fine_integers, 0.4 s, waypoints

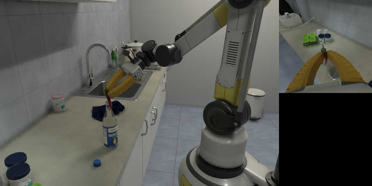R 297 -369 290, 81 -4 -59, 6 -99 15, 11. Camera 653 420 618, -51 -79 -35, -84 54 0
29704,-36893,29032,27036,1892,13632,1144

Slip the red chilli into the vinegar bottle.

27060,-42294,32616,25441,1144,16241,994
